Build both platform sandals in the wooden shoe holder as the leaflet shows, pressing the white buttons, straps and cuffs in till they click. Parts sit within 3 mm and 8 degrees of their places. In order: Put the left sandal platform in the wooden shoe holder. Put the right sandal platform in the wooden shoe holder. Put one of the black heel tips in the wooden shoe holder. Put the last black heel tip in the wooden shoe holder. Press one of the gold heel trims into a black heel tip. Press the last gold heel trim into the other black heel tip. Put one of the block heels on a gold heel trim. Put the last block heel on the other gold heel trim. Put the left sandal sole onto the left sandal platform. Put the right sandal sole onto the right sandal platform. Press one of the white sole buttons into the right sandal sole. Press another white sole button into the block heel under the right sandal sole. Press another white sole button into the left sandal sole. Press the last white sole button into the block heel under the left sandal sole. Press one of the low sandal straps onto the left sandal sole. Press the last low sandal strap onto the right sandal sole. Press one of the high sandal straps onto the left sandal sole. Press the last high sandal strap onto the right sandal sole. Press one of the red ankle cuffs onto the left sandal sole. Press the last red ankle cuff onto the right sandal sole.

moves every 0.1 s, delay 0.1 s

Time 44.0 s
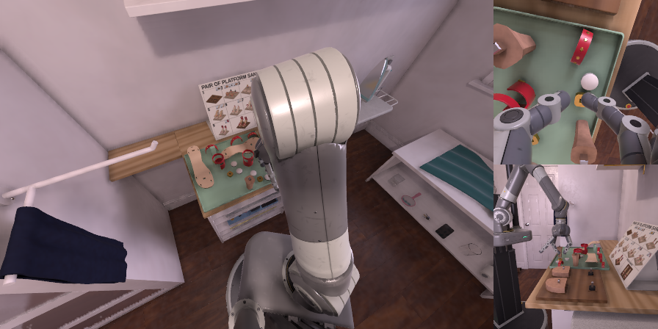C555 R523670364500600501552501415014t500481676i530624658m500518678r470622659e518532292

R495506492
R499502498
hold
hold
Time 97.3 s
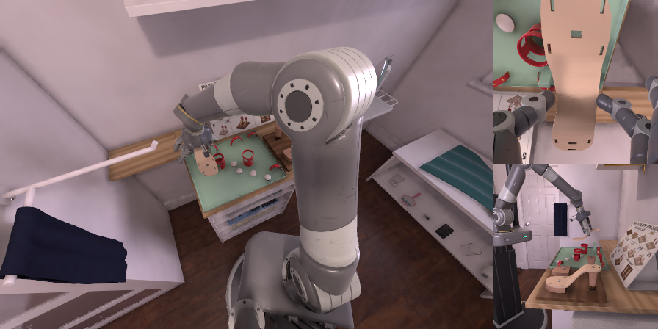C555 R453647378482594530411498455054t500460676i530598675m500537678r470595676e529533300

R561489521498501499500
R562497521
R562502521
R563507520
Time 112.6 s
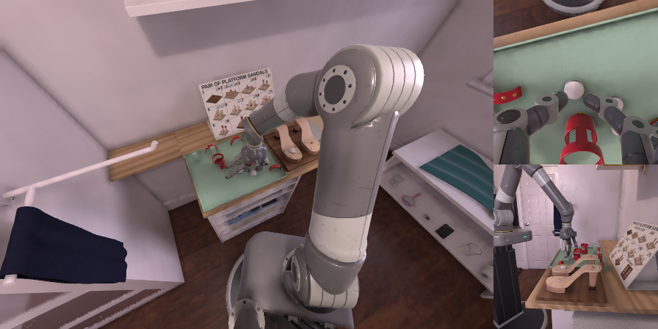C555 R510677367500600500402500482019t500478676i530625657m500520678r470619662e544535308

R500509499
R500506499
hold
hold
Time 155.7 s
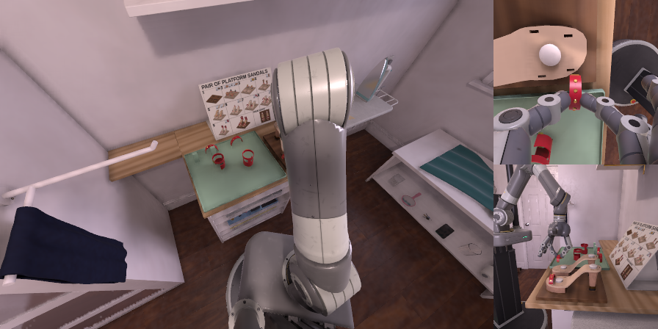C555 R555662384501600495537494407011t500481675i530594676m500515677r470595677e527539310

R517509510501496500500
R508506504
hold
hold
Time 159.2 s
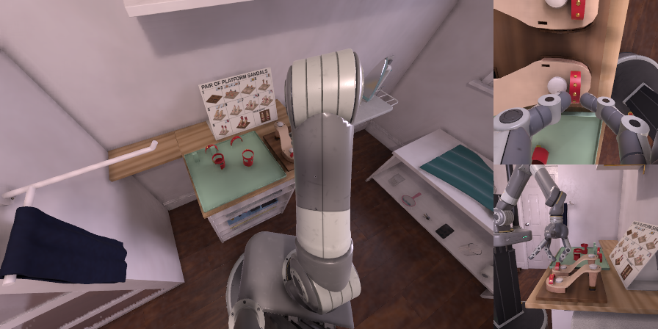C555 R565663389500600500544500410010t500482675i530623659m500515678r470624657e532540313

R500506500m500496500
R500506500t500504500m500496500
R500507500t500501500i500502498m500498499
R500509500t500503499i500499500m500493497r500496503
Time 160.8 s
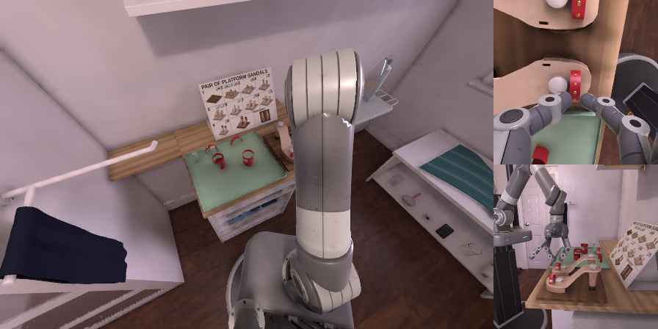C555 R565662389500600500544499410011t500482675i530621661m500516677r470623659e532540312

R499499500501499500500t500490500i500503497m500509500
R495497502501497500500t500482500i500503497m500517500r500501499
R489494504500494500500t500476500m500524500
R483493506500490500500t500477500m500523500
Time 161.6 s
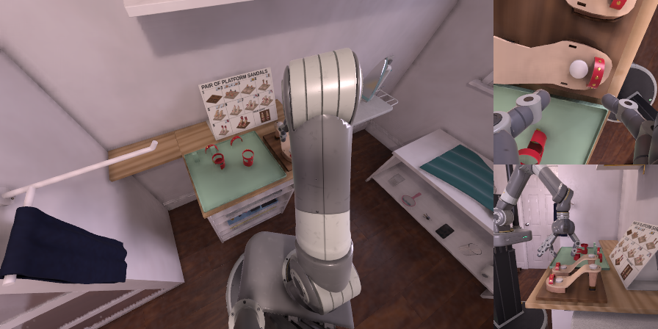C555 R553659393500600500564500423071t500452676i530618663m500546678r470624657e530539311

R449494520500470499500
R444497521500467500500
R442500523500465500500
R441501523500464500500i500506495
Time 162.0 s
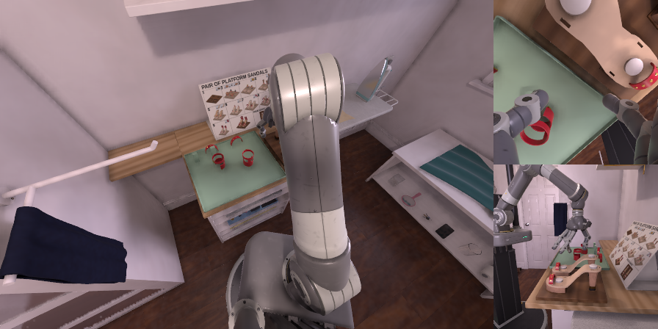C555 R531656401501600500592499460073t500451676i530616665m500547678r470624657e525542313

R443504521500466500500
R448508519500469500500
R454512517500473500500i500505496
R462514515500477500500i500505496
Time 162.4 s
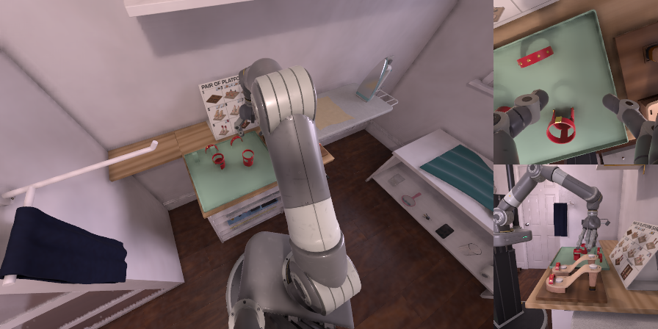C555 R506658411502600500599498512073t500451676i530618663m500547678r470624657e518550321

R469514512501481500500i500505496
R476514510501485501500i500504496
R483511507500490501500
R490508504500494500500i500503497
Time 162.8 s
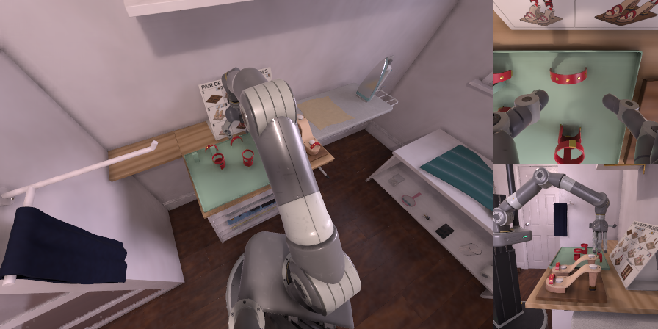C555 R491664416503600501591497542073t500451676i530623659m500547678r470624657e514559327

R495505502501497500500
hold
Ri500504496
hold
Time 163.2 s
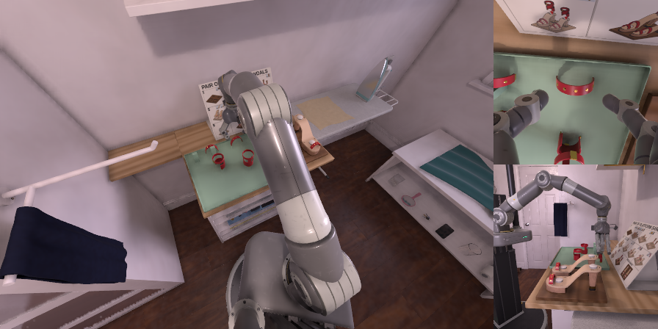C555 R488667417503600501588497548073t500451676i530622659m500547678r470624657e512562328

hold
R500506501i500504496
R500512502
R500517502
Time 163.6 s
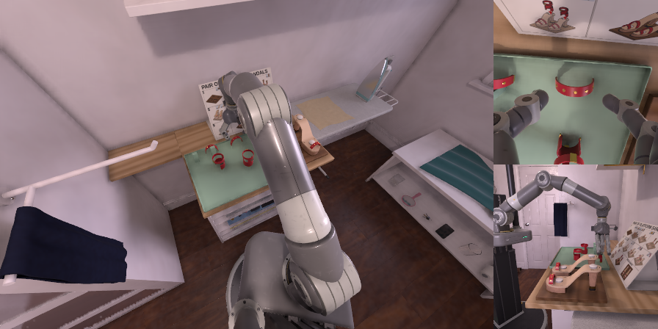C555 R488668418503600501588497547073t500451676i530622660m500547678r470624657e512562329

R500519501
R500517500
R500515499t500504500i500503497m500496500
R500511500t500505500m500495500
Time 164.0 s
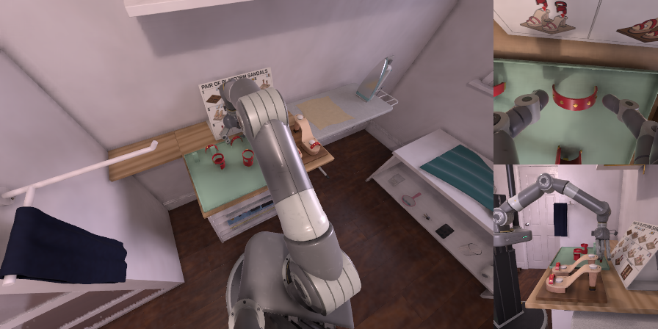C555 R488676418503600501588497547073t500451676i530622660m500547678r470624657e511566331

R500506500t500505500m500495500
R500502500t500505500m500495500
Rt500505500m500495500
Rt500501500m500499500
Rt500505499i500502498m500491499r500498502
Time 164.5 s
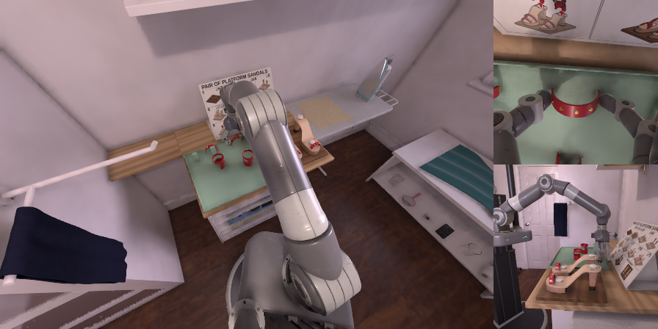C555 R488679418503600501588497547063t500456676i530621660m500542678r470624657e511567331

Rt500511498i500498501m500482497r500495505
Rt500515497i500495504m500476495r500493506
R500498500i500493505m500478495r500492506
R500495500t500517497i500495504m500477494r500492506
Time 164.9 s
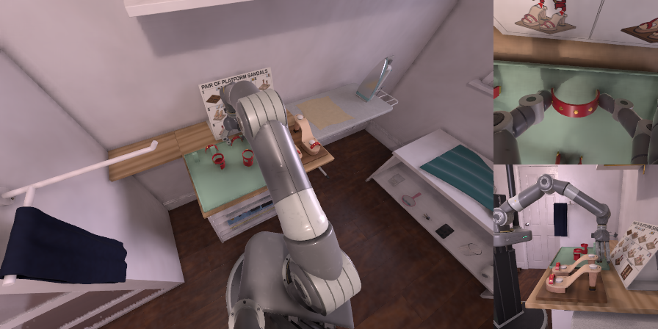C555 R488679418503600501588497547060t500457676i530614666m500540678r470619662e511567331

R500490500i500497502r500492506
R500487500r500492505
R500487500i500500499r500492505
R501489500i500501499r500492505
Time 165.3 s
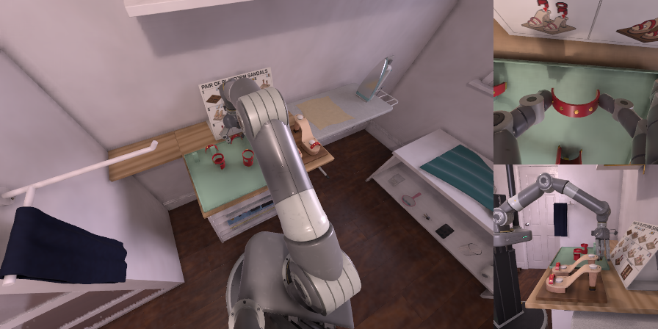C555 R488674418502600502588497547059t500457676i530606671m500540678r470609669e511565330

R501494500r500492505
Rr500492505
hold
hold
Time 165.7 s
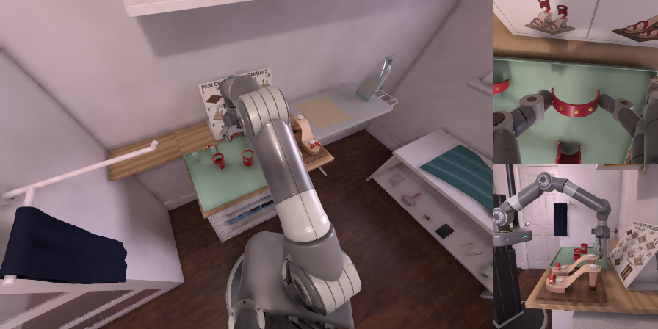C555 R488672418503600501588497547059t500457676i530603673m500540678r470600674e512564330

R505492499
R512482499
R521474499
R531472499
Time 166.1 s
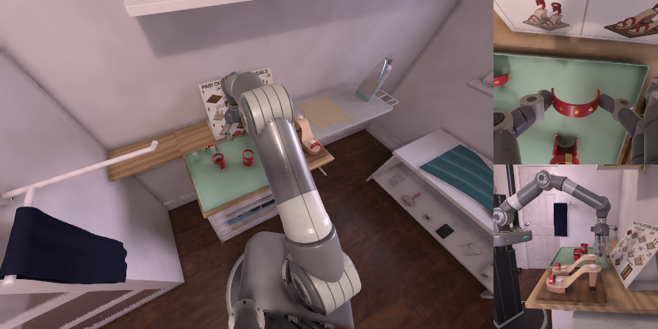C555 R491667418503600502588497547059t500457676i530603673m500540678r470598676e513562329

R542470498
R550469498499501500500
R558471498
R563475497
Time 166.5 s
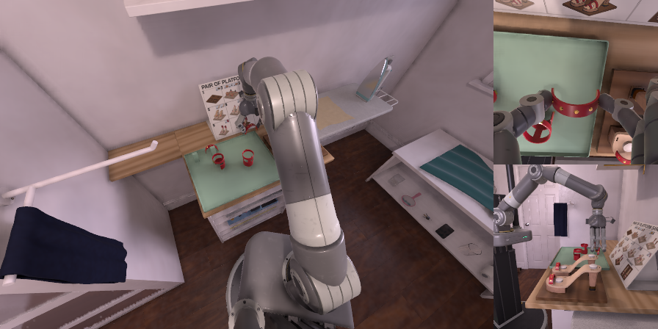C555 R511653417502600502588497547059t500457676i530603673m500540678r470598676e522553325

R565481497500501499500
R565487497
R564497497
R565506497500501500500
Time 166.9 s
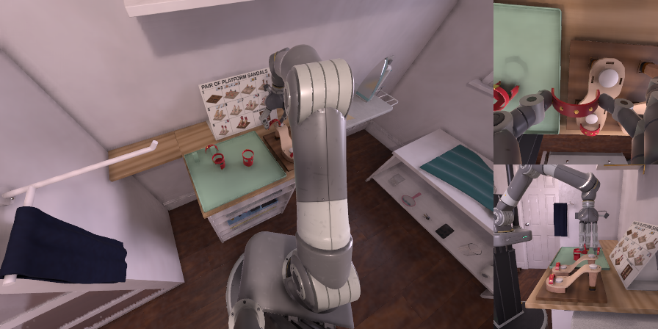C555 R540646416503600502589497546059t500457676i530603673m500540678r470598676e534546321

R565514497
R564520497500501499500
R559525498
R552527498500501499500
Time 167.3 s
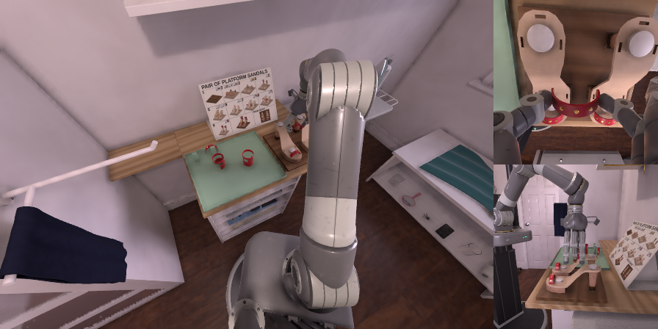C555 R568653415503600502589497545059t500457676i530603673m500540678r470598676e545547324

R542525498
R532522498
R521517498
R512512499
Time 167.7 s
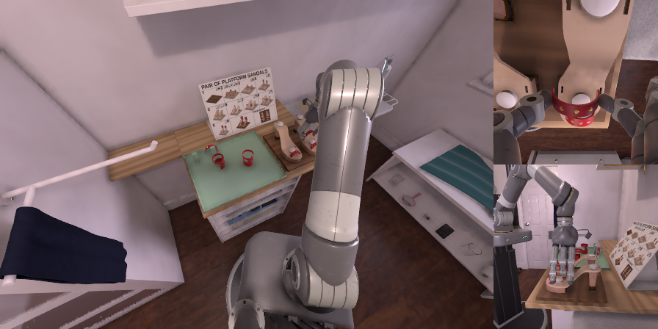C555 R586664414504600501590496544059t500457676i530603673m500540678r470598676e553552328

R505506500
R501501500
hold
hold
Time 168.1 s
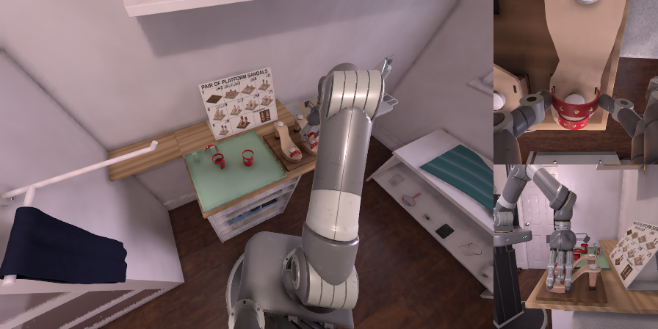C555 R588666414504600502590496544059t500457676i530603673m500540678r470598676e555554330

hold
R500501500
R500502500
R500503500
R500504500
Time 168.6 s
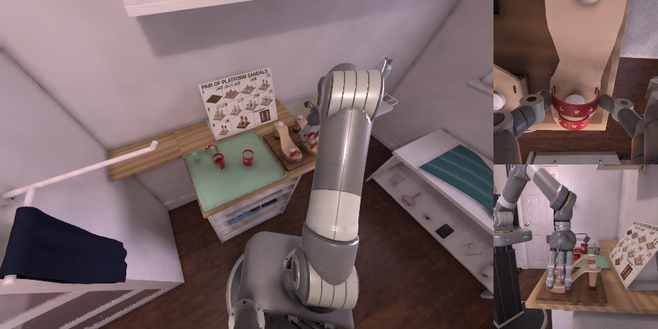C555 R588667414504600502590496544059t500457676i530603673m500540678r470598676e555554330

R500505500
R500504500
R500502500
hold
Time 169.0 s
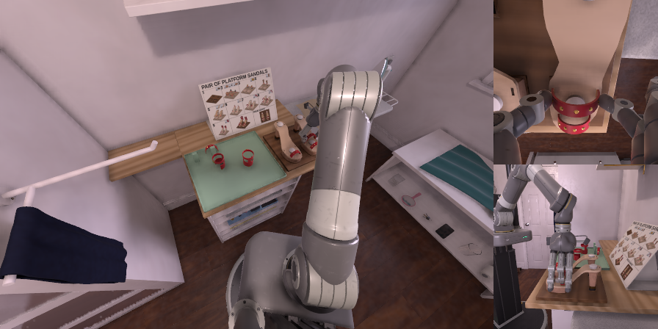C555 R588669414504600502590496544059t500457676i530603673m500540678r470598676e555555330

hold
R500502500t500524494i500506496m500464488r500502499
R500503500t500533490m500452481r500501499
R500505500t500534490i500505497m500451480
R500508500t500534489m500450479
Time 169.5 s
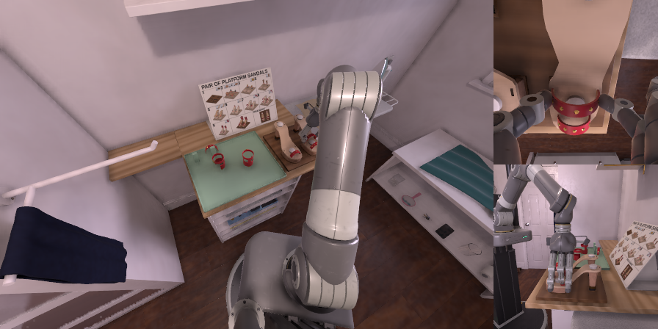C555 R588669414504600502590496544058t500458676i530604673m500540678r470599675e555555331

R500510500r500498501
R500512500m500450480r500497501
R500514500
R500515500
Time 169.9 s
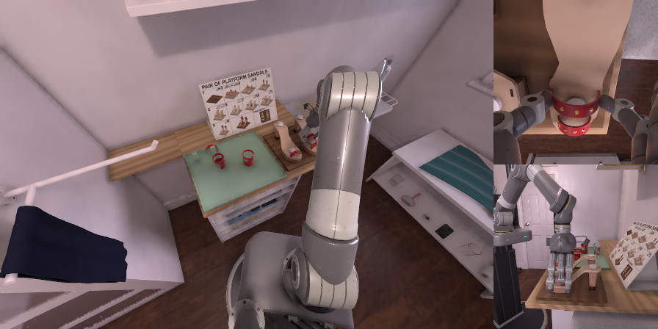C555 R588670415504600502590496544058t500459675i530608670m500540678r470597675e556555331

hold
R500513500
R500508500m500450480r500499500
R500502500
R500501500
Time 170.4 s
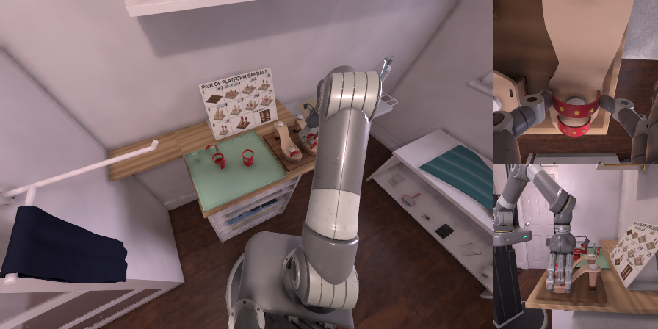C555 R588669415504600502590496544058t500459675i530608670m500540678r470595676e555555331

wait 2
R500501500t500517496m500473493
R500500500t500501500m500499500
R500499500t500499500m500501500
Rt500498500m500502500
Rt500497500m500502500
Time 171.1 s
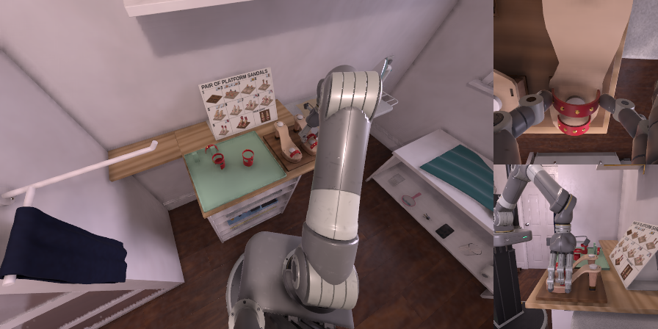C555 R588669414504600502590496544062t500457675i530608670m500542678r470594676e555555330

Rt500494500i500505497m500505500r500509496
Rt500493500i500507495m500505500r500516491
Rt500496501r500517491
Ri500511491r500516490
R499498500i500509492r500513491
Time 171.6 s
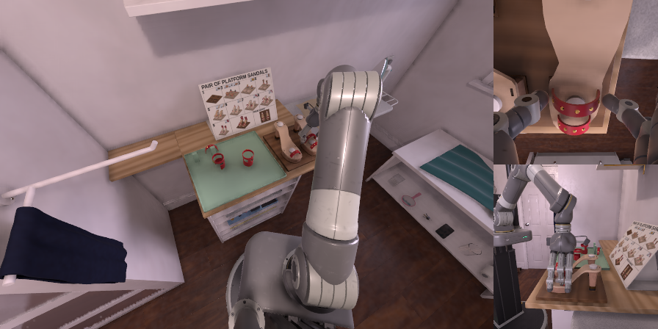C555 R588669414504600502590496544073t500451675i530613667m500547678r470608669e555555330

R497483499i500509492r500511491
R491468499i500509492
R473462498500501501500i500507494
R455465496499502501500i500503497r500502498
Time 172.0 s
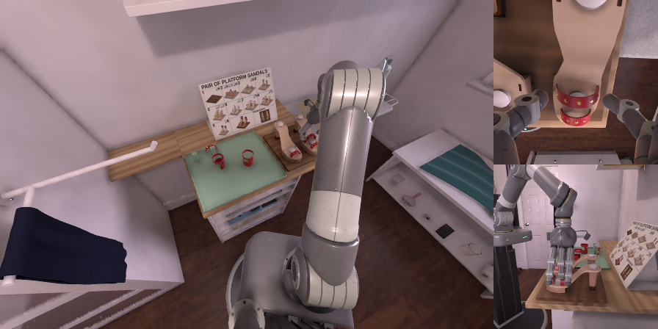C555 R586662414504600502590496544074t500450676i530619662m500548678r470622659e554552328

R443473495499502500500i500504496
R436480495499503500500
R435486495499503500500i500503497
R435492495500502500500i500503497
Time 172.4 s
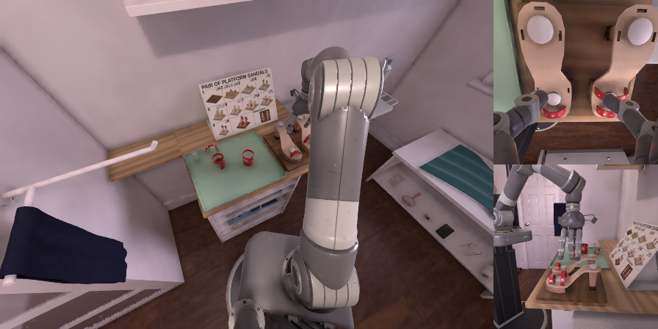C555 R562649412503600502591496541074t500450676i530620661m500548678r470624657e543544320

R435498495500502501500
R435501495499502501500i500503497
R436505495499502500500
R436508495500502500500i500503497
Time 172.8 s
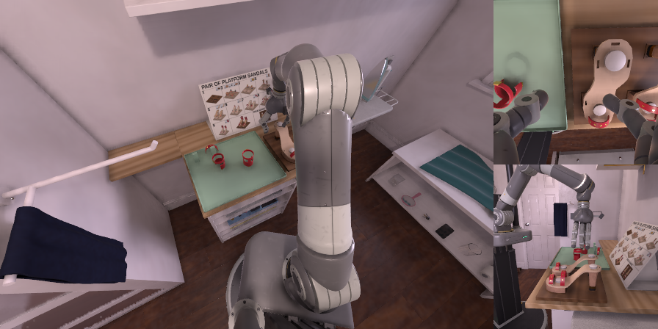C555 R533647410503600501593497537074t500450676i530619662m500548678r470624657e532542317

R435510494500503501500i500503497
R436512494500503501500i500503497
R436515495500502500500
R435517495500502500500i500505496
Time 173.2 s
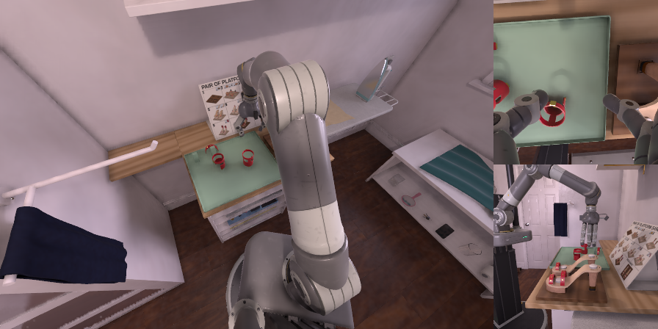C555 R505652407503600501594497533074t500450676i530616664m500548678r470624657e520546316

R435518495500502501500i500506495
R436518495500502501500
R438518495500502501500i500505496
R441517495501502501500i500505496
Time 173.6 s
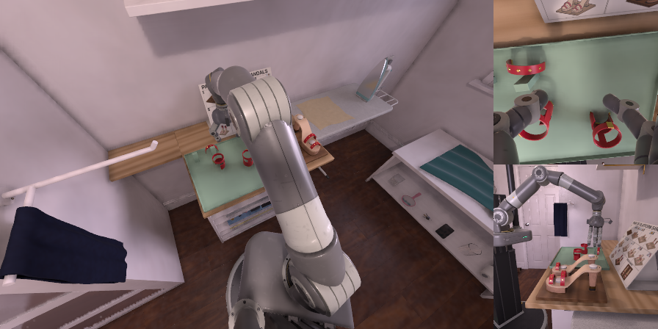C555 R476659404503600500595497530074t500450676i530618663m500548678r470624657e507554318

R456515496501502501500i500505496
R473512497i500503497
R488506500
hold
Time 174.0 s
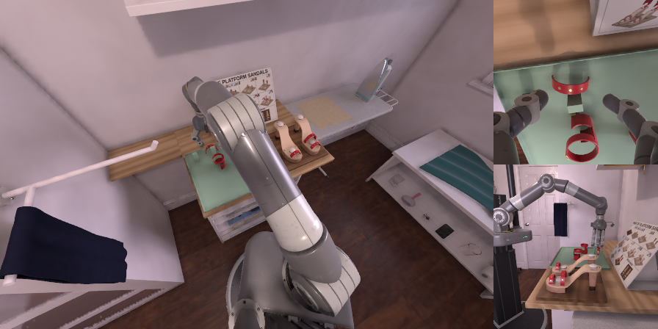C555 R456666402503600500596497527074t500450676i530623659m500548678r470624657e497563320

R500499500
hold
R501501500
R500506500
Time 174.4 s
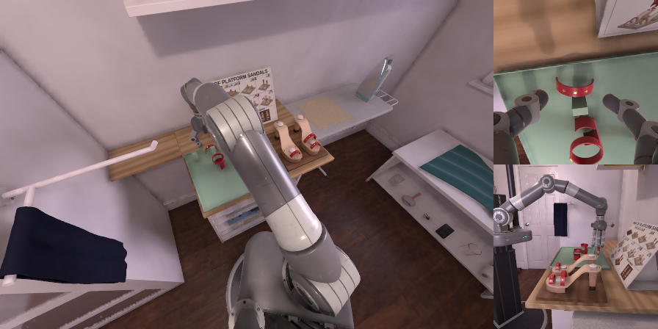C555 R454667402503600501596497527074t500450676i530624657m500548678r470624657e497564320

R500511499
R500516499
R500519499500501500500
R500518500
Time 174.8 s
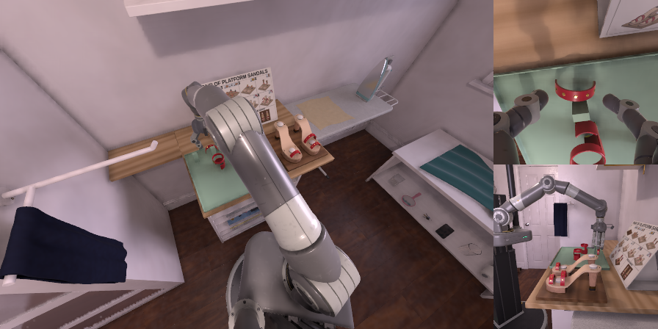C555 R454671402502600501596497527074t500450676i530624657m500548678r470624657e496565321

R500515500t500504500m500496500
R500511500t500505500m500495500
R501507499t500505500m500495500
Rt500505500m500495500
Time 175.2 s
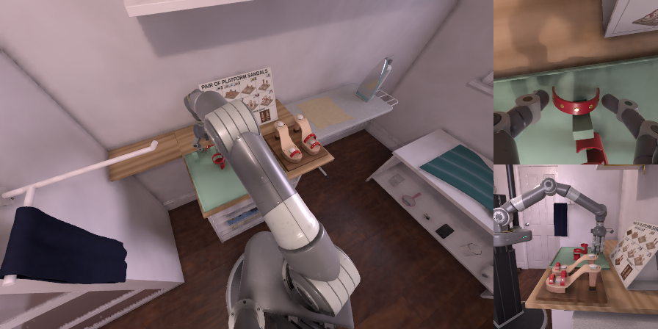C555 R454678402503600500596497527069t500453676i530624657m500545678r470624657e495568322

R500500500t500505500m500495500
Rt500501500m500499500
Rt500505499i500498502m500491499r500498502
Rt500511498i500493506m500483497r500495504
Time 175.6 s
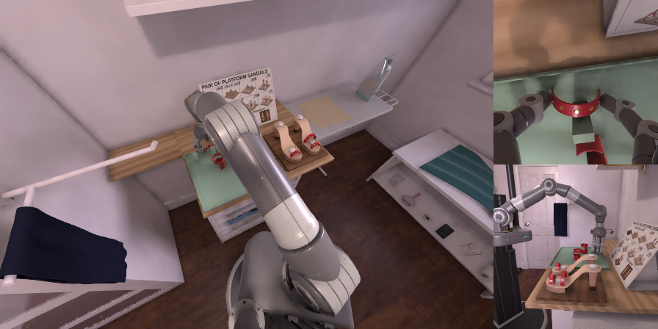C555 R454679402502600501596497527064t500456676i530624657m500543678r470624657e495568322

R500499500t500515497m500476495r500493506
R500497500i500492506r500492506
R500494500t500517497i500492506m500476494r500492506
R500490500i500492506r500492506
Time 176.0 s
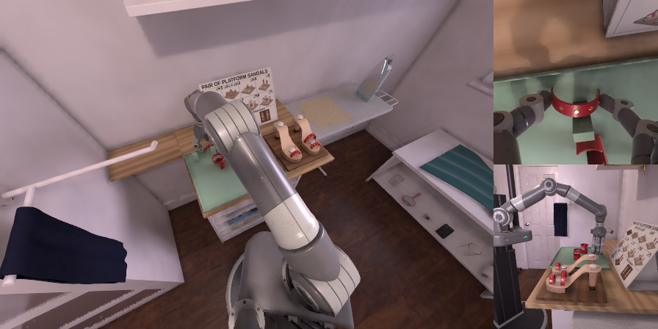C555 R454678402502600501596497527060t500457676i530616664m500540678r470617663e495568322

R500487500i500492505r500492505
R501488500i500492505r500492505
R501490500t500516497i500492505r500492505
R500494500i500492505r500492505
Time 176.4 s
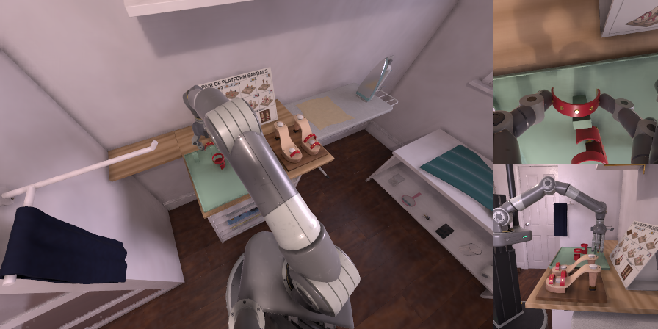C555 R454673402502600501596497527060t500457676i530606670m500540678r470607669e496566321

Ri500493504r500492504
Rr500491504
hold
R501497500
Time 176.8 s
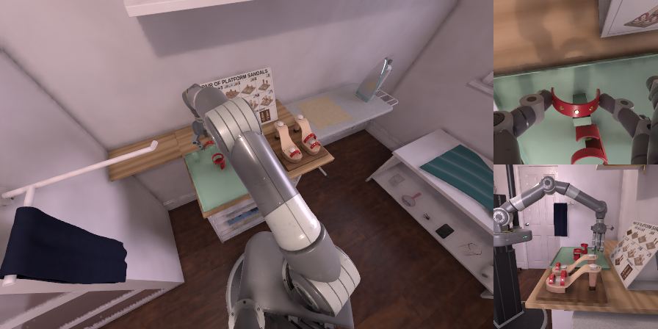C555 R454672402502600501596497527060t500457676i530599675m500540678r470597675e496565321

R502487500500498500500
R504475500500496500500
R512468499499490500500
R521466499499482500500
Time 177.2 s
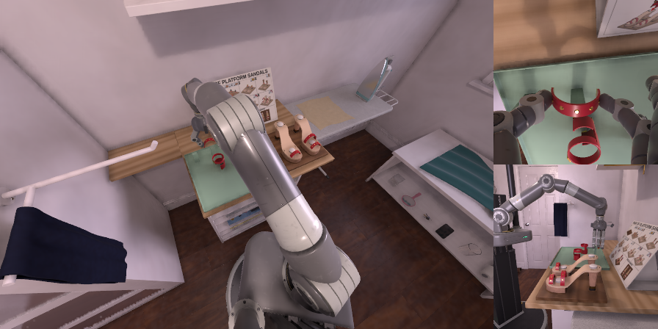C555 R456665402502600501595497532060t500457676i530599675m500540678r470595676e497563320

R532469500499472500500
R540474499499464500500
R545481499498460500500
R547487498498458500500
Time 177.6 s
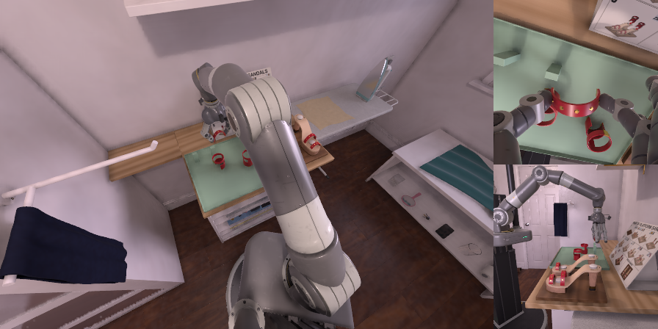C555 R471652402502600501570498571060t500457676i530599675m500540678r470595676e508552317

R548492499498457501500
R548494499499457501500
R548498498499458500500
R547501498499458500500
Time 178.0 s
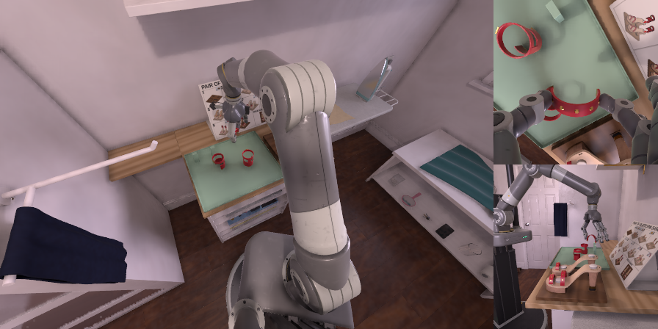C555 R492649401500600500511500599060t500457676i530599675m500540678r470595676e523544315

R547504499499458500500
R548506499499458500500
R548507499499458501500
R547509499499457501500
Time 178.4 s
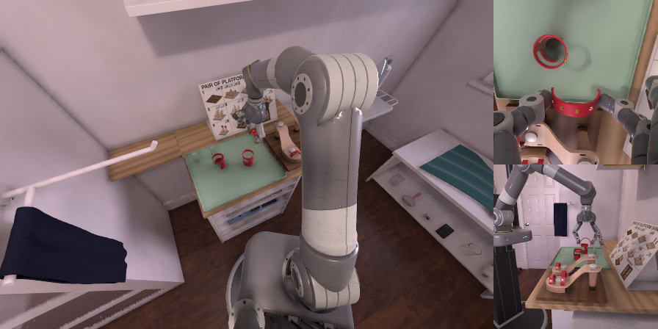C555 R513651401500600500448500585060t500457676i530599675m500540678r470595676e536540315

R547511499500457501500
R547513498500458501500
R547513498500458501500
R547514499500458501500
